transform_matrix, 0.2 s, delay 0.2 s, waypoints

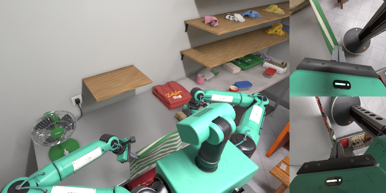R 383 -213 1150, -20 37 -90, -98 -10 18, 2. L 358 150 1116, -11 -58 -81, -86 46 -22, 2. Base. Camera -175 382 1974, 70 -38 -61, -47 -88 1
right matrix: 0.019 -0.979 -0.204 0.383 -0.923 -0.096 0.374 -0.213 -0.385 0.181 -0.905 1.150; gripper: 0.002
left matrix: -0.499 -0.860 -0.108 0.358 -0.670 0.462 -0.581 0.150 0.549 -0.217 -0.807 1.116; gripper: 0.002
base: 0.000 0.000 0.000

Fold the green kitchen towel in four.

right matrix: 0.030 -0.987 -0.156 0.379 -0.924 -0.087 0.372 -0.215 -0.381 0.133 -0.915 1.097; gripper: 0.000
left matrix: -0.495 -0.862 -0.112 0.356 -0.675 0.462 -0.574 0.150 0.547 -0.209 -0.811 1.063; gripper: 0.000
